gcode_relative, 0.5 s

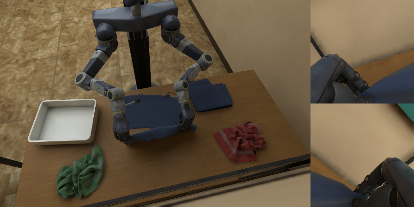R 710 -178 236, 37 -5 -93, 93 5 37, 0, tips 16 35 125, 22 49 125, 5 49 126, -12 47 122, -28 49 109. L 673 146 158, 41 -20 -89, -90 -23 -36, 0, tips 15 -32 123, 21 -47 125, 4 -47 125, -12 -47 121, -27 -49 110. Base. Camera 1018 -77 1079, -50 9 -86, 20 98 -1

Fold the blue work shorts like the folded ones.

T1 G91 G1 X35.8 Y0.8 Z0.2
T2 G91 G1 X35.8 Y0.8 Z0.3
M100 (base) -36.1 -0.2 0.0
